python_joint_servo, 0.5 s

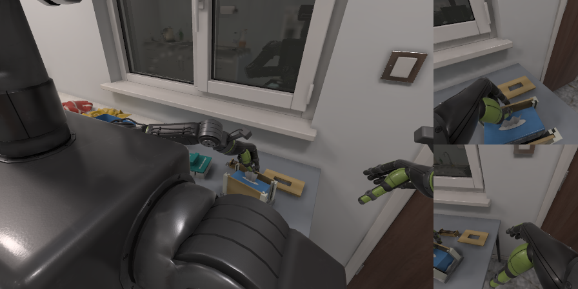R joints -6 65 31 105 87 -72 28, 437 -428 204, 13 56 -82, 98 -22 1, 96, tips 15 -12 123, 21 106 124, 4 106 125, -13 107 122, -28 104 102. L joints 63 12 -75 97 34 -64 83, 490 -143 104, -4 -49 -87, -99 16 -5, 0, tips 15 -38 125, 16 -55 126, 6 -44 70, -10 -41 63, -21 -40 56. Torso joints 350. Base. Camera -67 -248 541, 78 35 -52, 43 -90 3
right.servo_j([-0.098, 1.130, 0.548, 1.835, 1.524, -1.265, 0.490])
right.gripper.move(0.096)
right.move_thumb(0.015, -0.012, 0.123)
right.move_index(0.021, 0.106, 0.124)
right.move_middle(0.004, 0.106, 0.125)
right.move_ring(-0.013, 0.107, 0.122)
right.move_little(-0.028, 0.104, 0.102)
left.servo_j([1.108, 0.204, -1.304, 1.689, 0.596, -1.110, 1.454])
left.gripper.move(0.000)
left.move_thumb(0.015, -0.038, 0.125)
left.move_index(0.016, -0.055, 0.126)
left.move_middle(0.006, -0.044, 0.070)
left.move_ring(-0.010, -0.041, 0.063)
left.move_little(-0.021, -0.040, 0.056)
torso.move(0.350)
base.move(0.000, 0.000, 0.000)

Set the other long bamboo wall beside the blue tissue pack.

left.servo_j([1.109, 0.201, -1.302, 1.679, 0.599, -1.105, 1.448])
left.gripper.move(0.003)
left.move_thumb(0.015, -0.033, 0.125)
left.move_index(0.016, -0.060, 0.125)
left.move_middle(0.006, -0.044, 0.071)
